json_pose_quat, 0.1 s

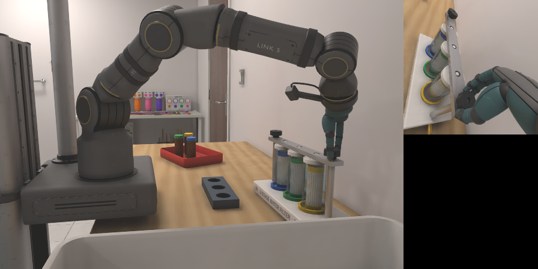R 537 -204 182, 0 1 -100, 65 76 0, 30, tips 12 15 104, 20 57 106, 6 58 105. Base. Camera 144 -812 328, 18 97 -16, 98 -19 0
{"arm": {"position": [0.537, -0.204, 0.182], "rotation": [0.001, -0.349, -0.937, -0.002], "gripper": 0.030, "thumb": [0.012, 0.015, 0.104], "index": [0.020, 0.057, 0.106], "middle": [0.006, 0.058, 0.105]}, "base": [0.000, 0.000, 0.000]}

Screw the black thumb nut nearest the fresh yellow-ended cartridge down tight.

{"arm": {"position": [0.537, -0.205, 0.182], "rotation": [0.000, -0.556, -0.831, -0.003], "gripper": 0.013, "thumb": [0.013, 0.026, 0.103], "index": [0.019, 0.053, 0.104], "middle": [0.006, 0.055, 0.104]}}
